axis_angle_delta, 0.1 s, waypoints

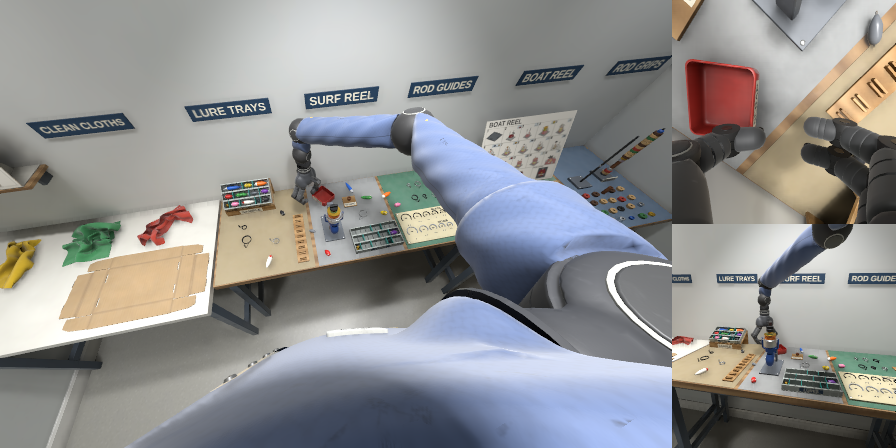R 878 -80 72, -1 0 -100, -57 82 1, 37, tips 0 -30 159, 15 29 161, -15 29 160. Head -15 56. Camera 128 -23 937, 53 -14 -83, -26 -97 0

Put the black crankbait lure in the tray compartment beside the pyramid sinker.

position: -0.8 6.5 0.0; rotation: 0.01 0.02 -1.00 6.8; thumb: 0.0 0.0 0.0; index: 0.0 0.0 0.0; middle: 0.0 0.0 0.0
head: 0.1 0.0
